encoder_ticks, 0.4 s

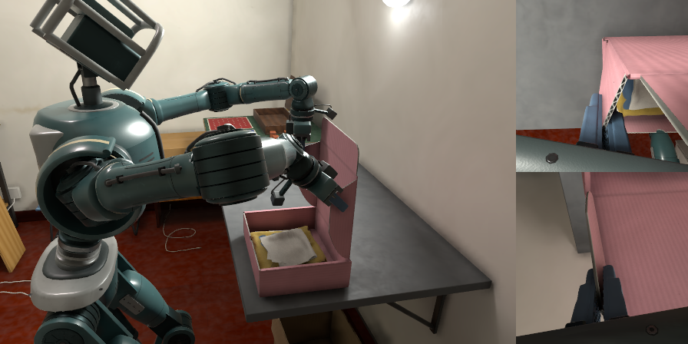R joints 120 43 -121 116 -120 52 76, 548 -146 243, 69 14 -71, -19 98 0, 6. L joints 95 27 -81 75 91 -101 32, 547 144 243, 1 1 -100, -29 -96 -1, 3. Torso joints 390. Base. Camera 202 -875 666, 19 90 -40, 98 -21 0
3414,2533,670,3363,687,2639,2911,6,3125,2351,1122,2897,3079,895,2407,3,390,0,0,2048

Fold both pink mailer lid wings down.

3408,2460,680,3352,674,2741,3057,8,3121,2339,1125,2898,3078,897,2525,5,391,0,0,2048
